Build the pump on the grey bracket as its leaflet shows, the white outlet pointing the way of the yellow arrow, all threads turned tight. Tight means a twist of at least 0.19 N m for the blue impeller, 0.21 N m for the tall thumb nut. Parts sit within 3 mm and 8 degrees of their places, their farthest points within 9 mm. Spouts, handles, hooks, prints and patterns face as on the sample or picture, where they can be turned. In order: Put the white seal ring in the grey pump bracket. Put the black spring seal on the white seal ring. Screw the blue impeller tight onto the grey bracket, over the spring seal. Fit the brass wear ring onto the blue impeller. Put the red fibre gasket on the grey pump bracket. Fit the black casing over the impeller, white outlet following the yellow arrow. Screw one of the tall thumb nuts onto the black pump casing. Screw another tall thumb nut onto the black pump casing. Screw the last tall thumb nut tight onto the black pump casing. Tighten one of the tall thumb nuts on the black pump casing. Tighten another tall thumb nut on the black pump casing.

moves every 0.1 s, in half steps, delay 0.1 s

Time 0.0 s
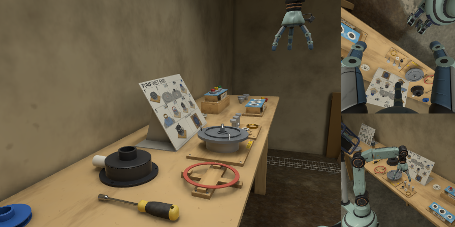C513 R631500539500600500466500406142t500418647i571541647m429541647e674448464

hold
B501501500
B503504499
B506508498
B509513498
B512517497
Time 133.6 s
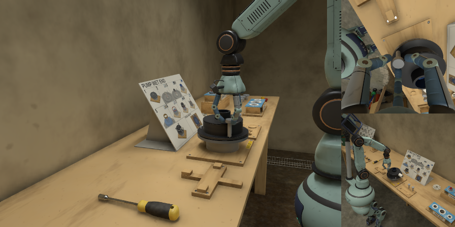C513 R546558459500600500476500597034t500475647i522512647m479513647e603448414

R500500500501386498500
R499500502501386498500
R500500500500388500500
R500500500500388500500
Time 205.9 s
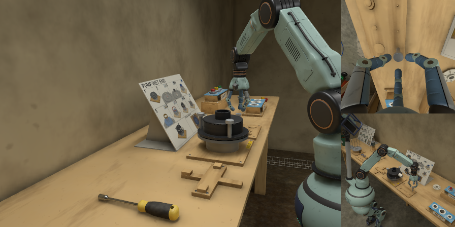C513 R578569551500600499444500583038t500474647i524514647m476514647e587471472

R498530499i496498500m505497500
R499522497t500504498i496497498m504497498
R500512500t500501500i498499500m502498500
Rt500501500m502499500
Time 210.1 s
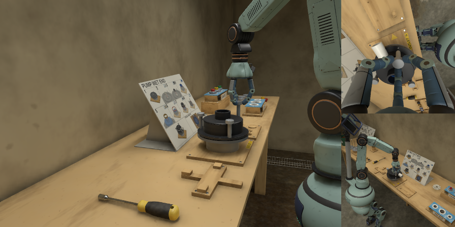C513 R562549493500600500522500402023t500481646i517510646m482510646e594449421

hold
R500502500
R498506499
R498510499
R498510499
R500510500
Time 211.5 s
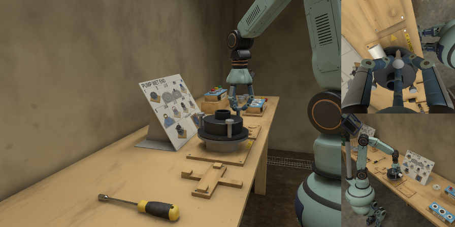C513 R562555493500600499522499402023t500481646i517510646m482510646e592449424

R500510500
R500510500
R500510500
R500510500
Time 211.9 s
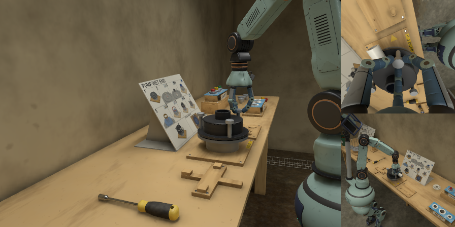C513 R562557493500600500522500402023t500481646i517510646m482510646e592450425

R501510498
R501512498
R500498500t500508496i489494495m510495496
hold
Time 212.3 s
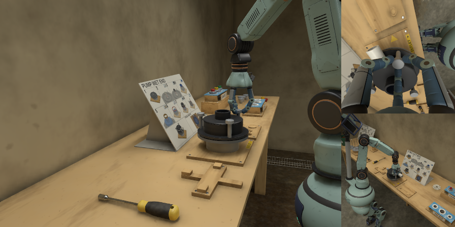C513 R562558493500600500522500402023t500481646i517509646m482510646e592450425

hold
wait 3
R501502498t500512495i484492492m515492493
R501502498503508499500t500513494i484491491m516492492
R503502499501550498500
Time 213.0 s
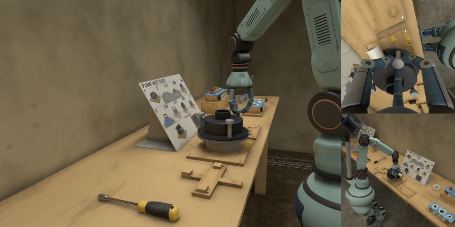C513 R562558493500600500521500402022t500481646i517509646m483510646e592450425

R503502499500594500500
R503502499499616502500
R503502499499620502500
R501502498498620499500i483493492m515491492
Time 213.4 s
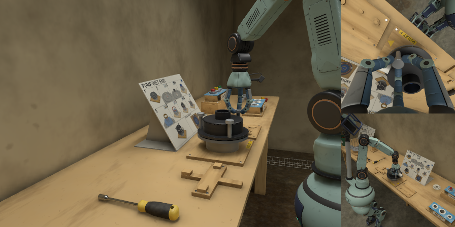C513 R562558493499600500454500411022t500481646i517508646m483510646e592450425

R501500498498622499500
R501500498500620500500
R501502498500620500500
R501502498500622500500
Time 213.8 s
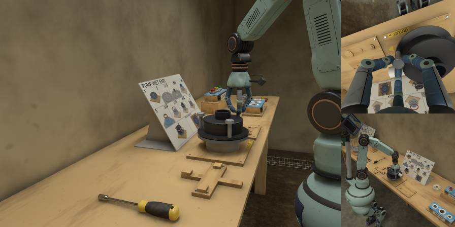C513 R562558493500600500402500481022t500482646i517509646m483510646e592450425

R501500498497620501500
R501500498497620501500
R500502500500618500500
R498500499500620500500
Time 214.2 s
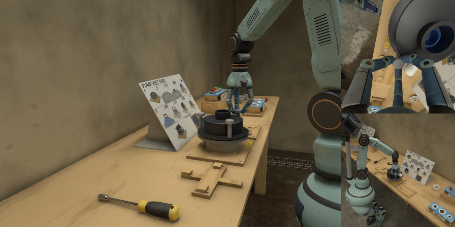C513 R562558493500600500424500565022t500482646i517509646m483511646e592450425

R498500499500620500500
R500502500500620500500
R500500500499620502500
R500500500499620502500
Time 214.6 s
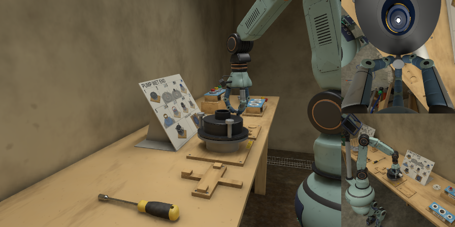C513 R562558493500600501503499600022t500482646i517509646m483511646e592450425

R500500500497620501500
R500500500498620499500
R502500501500622500500t500511495i482493491m514489492
R502500501500620500500
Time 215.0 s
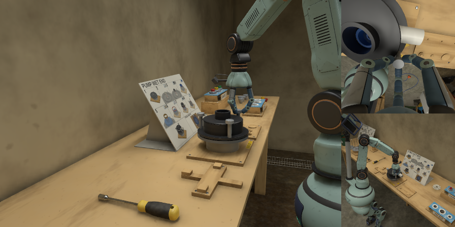C513 R562558493500600500580500560022t500482646i517509646m483511646e592450425

R502500501500622500500
R502500501500620500500
R502500501500618500500
R502500501500620500500
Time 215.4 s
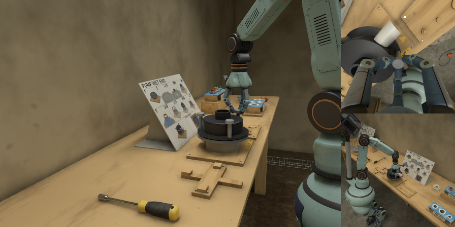C513 R562558493500600500597500474022t500481646i517509646m483510646e592450425

R502500501500612500500
R500500500500570500500
hold
R500500500500504500500
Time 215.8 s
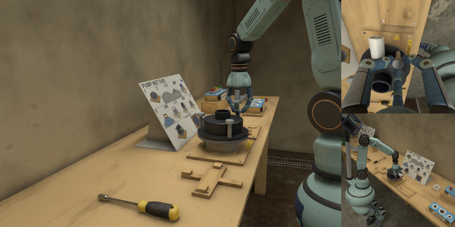C513 R562558493500600500563500422022t500481646i516509646m483509646e592450425

hold
Rt500509496i487495494m511493495
R500500500500498500500t500503498i495498498m504498498
R501500498500496500500t500499500i501500500m499500500
R501500498500494500500t500497500i503502500m497501500
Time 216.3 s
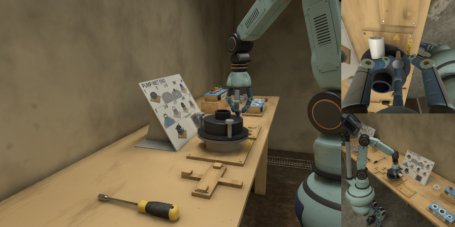C513 R562558493500600500562500422024t500480646i517509646m482510646e592450425

R498500499500484500500t500496500i503502500m497502500
R498500499500444500500
R500500500500404500500i502502500m499501500
R500500500500386500500t500499500i502501500m499501500
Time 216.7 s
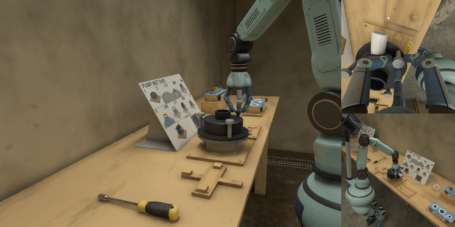C513 R562558493500600500582500443031t500476646i520511646m479511646e592450425

R500500500500382500500t500499500i502501500
R500500500500382500500
R500500500500382500500
R500500500500380500500
